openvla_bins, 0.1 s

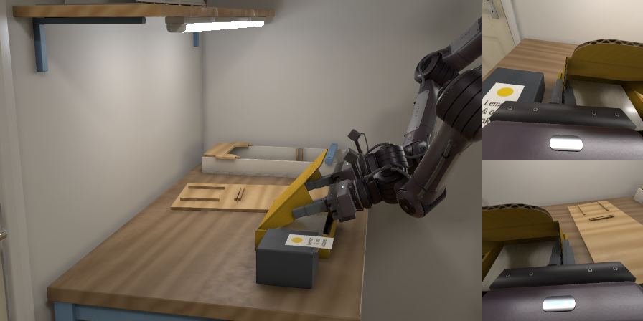R 169 63 1492, -91 29 29, 23 -21 95, 2. L 125 110 1299, -91 30 27, 20 -25 95, 2. Base. Camera 509, 0 -97 -23

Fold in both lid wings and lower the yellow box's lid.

131 133 129 131 124 143 0 130 134 128 132 124 145 0 128 128 128
